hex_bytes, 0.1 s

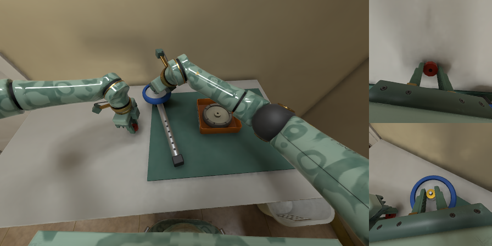R -124 401 472, -55 69 47, 64 -1 77, 21. L -215 493 322, 0 100 -1, 6 1 100, 33. Base. Camera 509, 0 82 57, 100 0 0

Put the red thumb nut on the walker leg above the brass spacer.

7E97FD815800800800E81800800800800800800CEC800800800
